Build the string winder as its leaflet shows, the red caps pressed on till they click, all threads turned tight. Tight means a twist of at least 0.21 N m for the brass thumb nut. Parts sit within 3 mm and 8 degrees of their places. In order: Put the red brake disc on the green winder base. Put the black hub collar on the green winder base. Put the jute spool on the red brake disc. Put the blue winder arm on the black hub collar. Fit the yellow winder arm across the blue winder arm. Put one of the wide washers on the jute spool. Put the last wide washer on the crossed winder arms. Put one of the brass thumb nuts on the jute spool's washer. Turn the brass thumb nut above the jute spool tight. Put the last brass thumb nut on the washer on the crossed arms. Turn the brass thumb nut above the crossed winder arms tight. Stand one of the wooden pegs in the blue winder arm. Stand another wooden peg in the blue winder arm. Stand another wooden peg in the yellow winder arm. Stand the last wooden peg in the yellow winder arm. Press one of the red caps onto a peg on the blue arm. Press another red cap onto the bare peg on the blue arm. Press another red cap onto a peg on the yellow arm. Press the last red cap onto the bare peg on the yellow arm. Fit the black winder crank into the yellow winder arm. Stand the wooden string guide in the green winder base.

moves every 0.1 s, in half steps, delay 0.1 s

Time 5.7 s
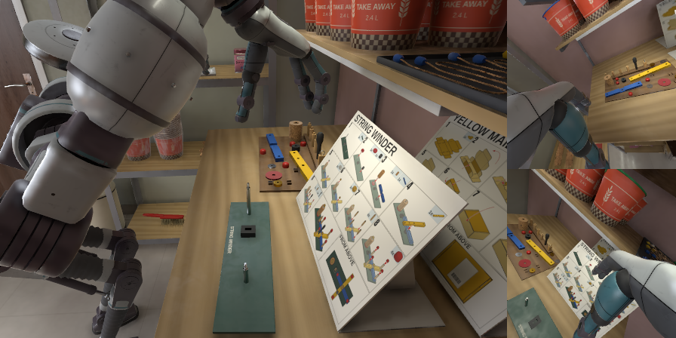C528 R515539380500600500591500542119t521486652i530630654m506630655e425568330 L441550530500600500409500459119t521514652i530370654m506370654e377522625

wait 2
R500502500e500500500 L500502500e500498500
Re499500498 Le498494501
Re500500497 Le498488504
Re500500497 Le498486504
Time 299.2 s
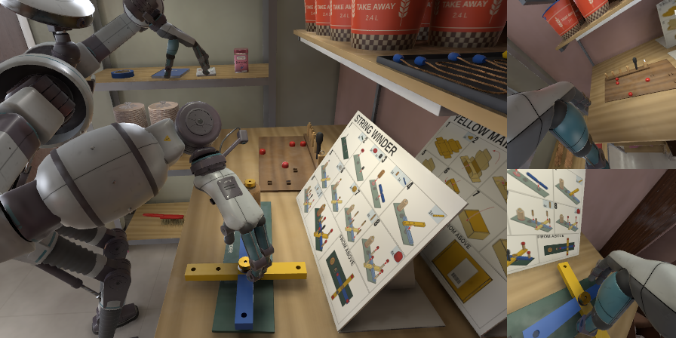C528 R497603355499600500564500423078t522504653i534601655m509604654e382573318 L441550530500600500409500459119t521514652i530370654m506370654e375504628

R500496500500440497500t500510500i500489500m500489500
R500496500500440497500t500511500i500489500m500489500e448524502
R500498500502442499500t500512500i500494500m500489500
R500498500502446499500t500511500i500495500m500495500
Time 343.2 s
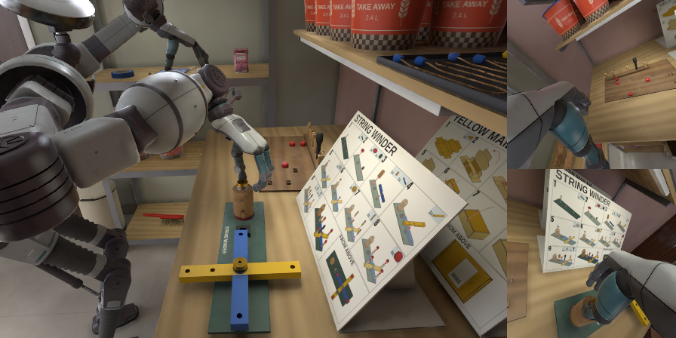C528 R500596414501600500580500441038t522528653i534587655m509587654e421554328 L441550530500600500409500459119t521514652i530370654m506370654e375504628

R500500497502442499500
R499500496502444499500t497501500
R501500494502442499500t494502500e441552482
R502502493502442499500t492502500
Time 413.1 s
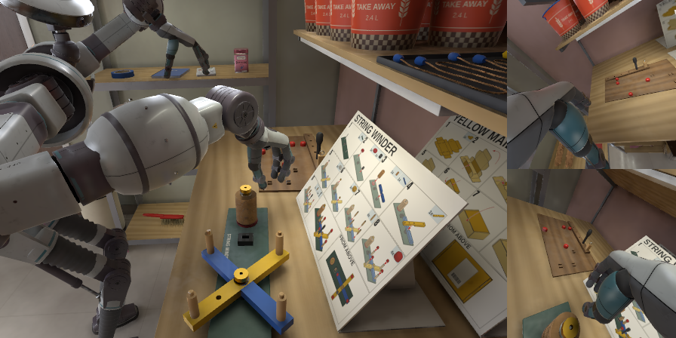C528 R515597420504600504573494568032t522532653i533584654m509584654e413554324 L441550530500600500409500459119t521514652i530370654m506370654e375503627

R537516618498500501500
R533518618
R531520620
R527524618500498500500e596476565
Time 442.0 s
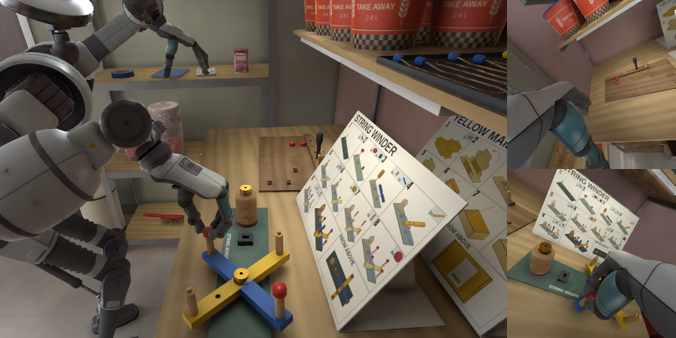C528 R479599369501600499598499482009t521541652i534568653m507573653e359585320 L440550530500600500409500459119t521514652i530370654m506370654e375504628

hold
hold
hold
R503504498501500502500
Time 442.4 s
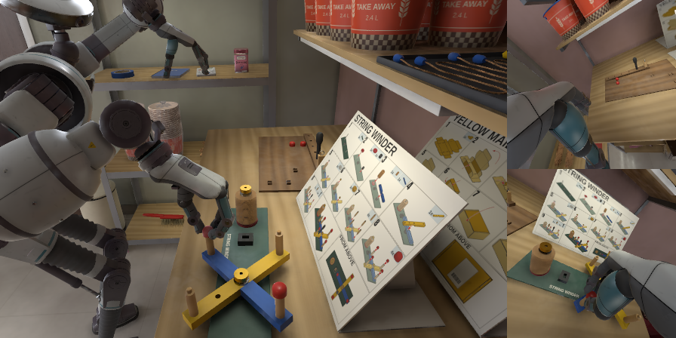C528 R479599370501600499598499482009t521541652i534568653m507573653e358585320 L440550530500600500409500459119t521514652i530370654m506370654e375504628

hold
hold
hold
hold
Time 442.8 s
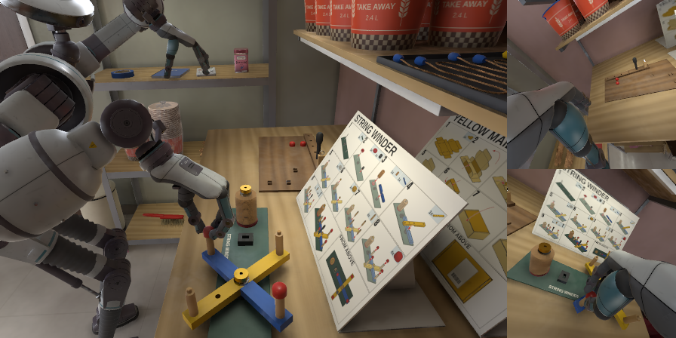C528 R479598369500600500598500482009t521541652i534568653m507573654e359585320 L441550530500600500409500459119t521514652i530370654m506370654e375504627

hold
hold
R500504500t502518494i498492497m501491496
R500500500t500501500i500499500m500499500
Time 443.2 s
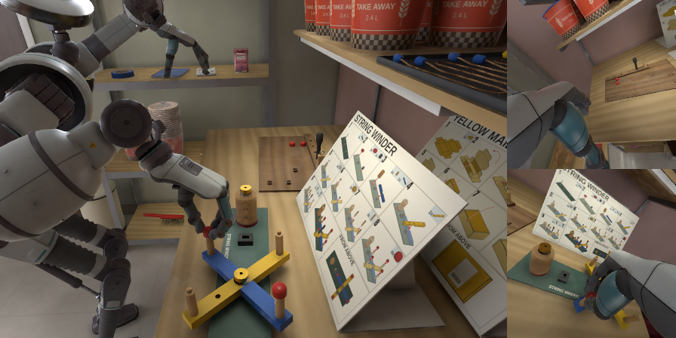C528 R479598369500600500598500482009t521541652i534568653m507573654e359585320 L441550530500600500409500459119t521514652i530370654m506370654e375504628

R502498499t500499500i500501500m500501500
R500498500
R500498500t500500499i500501500m500501500
R500496500i500501500m500501500
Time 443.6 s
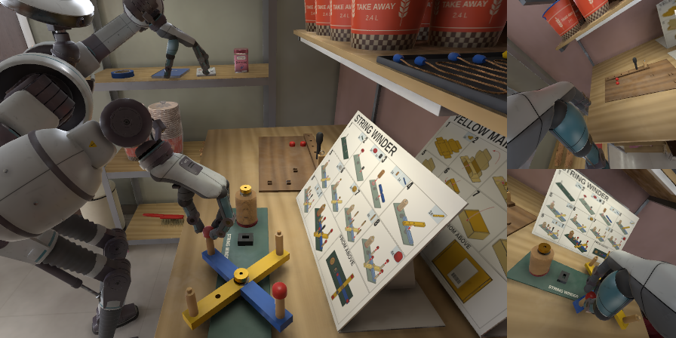C528 R479598369500600500598500482014t521538653i534570654m507575654e359585320 L441550530500600500409500459119t521514652i530370654m506370654e375504628

R500490500t500496500i500505500m500505500
R500486500t500492501i501514500m500510500
R500482500i499516500m501511500
R500480500t500496500i499510500m501505500
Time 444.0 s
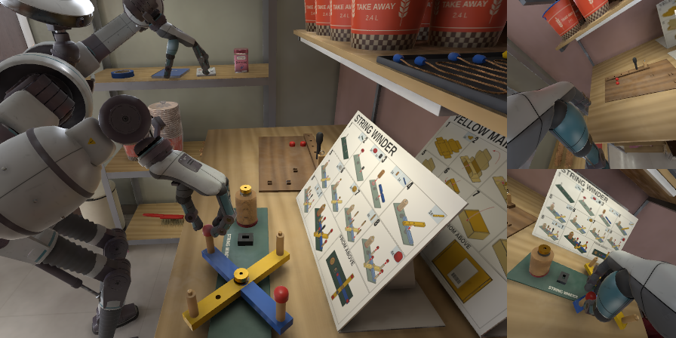C528 R479596369500600500598500482026t521533653i535579654m507582654e360585320 L441550530500600500409500459119t521514652i530370654m506370654e375504628

R500480500i499502500
R500484500t500501500m501498500
Ri500499501
hold
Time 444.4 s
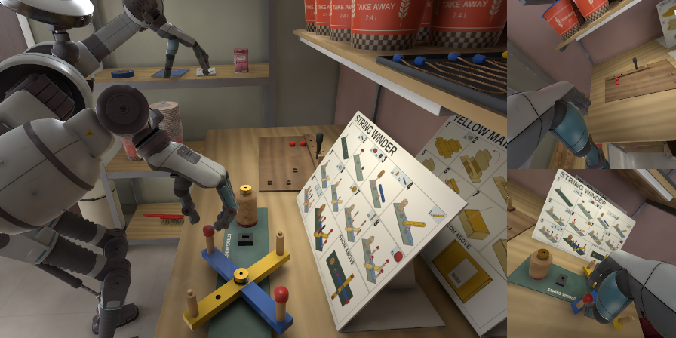C528 R479592369500600500598500482032t521531653i534584654m509585654e362584319 L441550530500600500409500459119t521514652i530370654m506370654e375504628

hold
hold
R503496508500498500500
R509490518500496500500
R517486535500492500500
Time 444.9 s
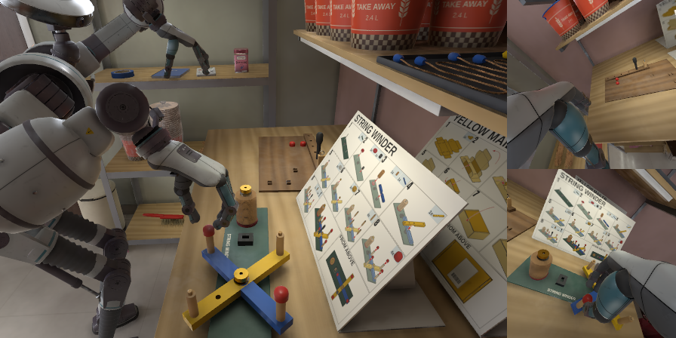C528 R479591370500600500598500483032t521532653i534584655m509584654e364584319 L441550530500600500409500459119t521514652i530370654m506370654e375504628

R523484553500488500500
R531486577500484500500e564462491
R536492593500480500500
R539498604500476500500
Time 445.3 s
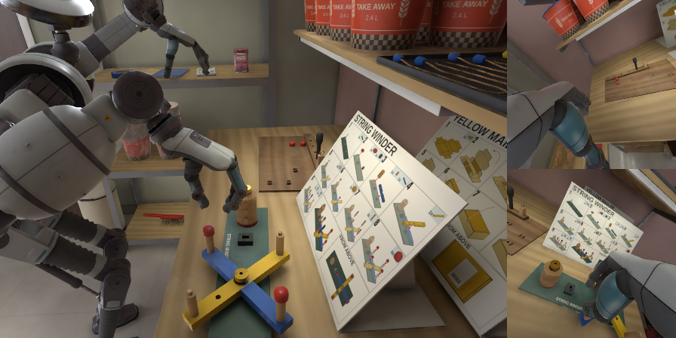C528 R485588383500600500600500492032t521532653i534584655m509584654e377577318 L441550530500600500409500459119t521514652i530370654m506370654e375504627

R540502608500476500500
R538506609501476502500
R540510611503474500500
R541512610502474499500
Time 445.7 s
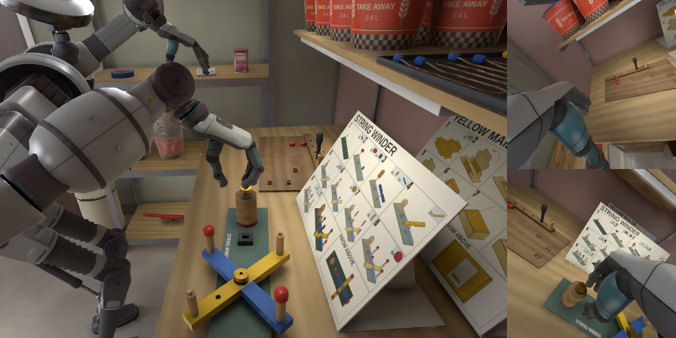C528 R493589406499600499600501510032t521532653i534584655m509584654e397566320 L441550530500600500409500459119t521514652i530370654m506370654e375504627

R542512607502476499500
R542514607502476499500
R542514607502474499500
R544514607502474499500
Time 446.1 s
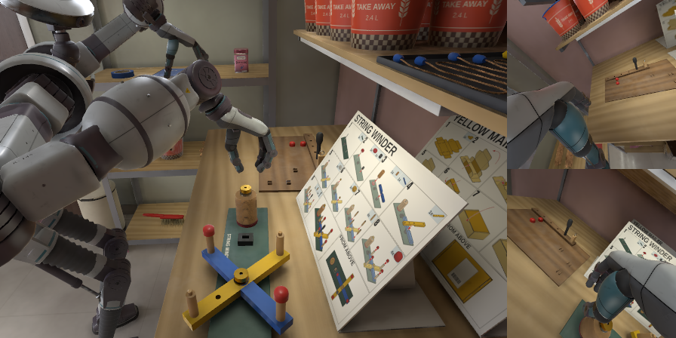C528 R501592429499600499596501528032t521532653i534584655m509584654e418554326 L441550530500600500409500459119t521514652i530370654m506370654e375504627

R544514607502474499500
R543516606502474499500
R543516606502474499500e587454561
R543514606503474498500e584464567
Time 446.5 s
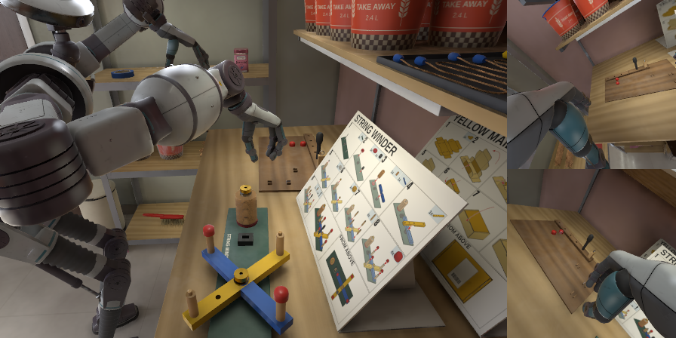C528 R510595452499600498589501546032t521532653i534584655m509584654e437541338 L441550530500600500409500459119t521514652i530370654m506370654e375504627

R542514607503474498500e580470568
R543514606502474499500e577466574
R543516606502474499500e575468581
R540516605502472499500e570476585
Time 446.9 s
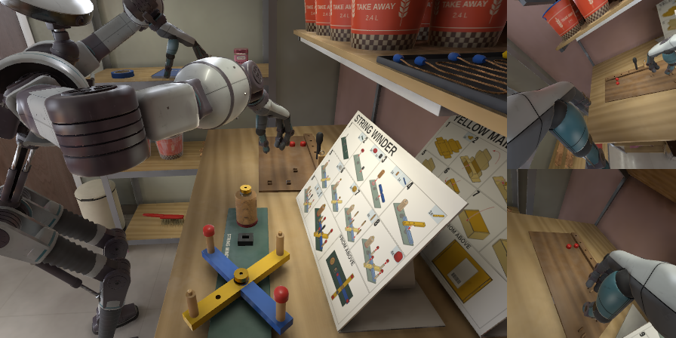C528 R519599475499600499579501562032t521532653i534584655m509584654e455534355 L441550530500600500409500459119t521514652i530370654m506370654e375504627

R539514606502472499500e567484587
R540516605502474499500
R540518605502474499500
R539524604502474499500
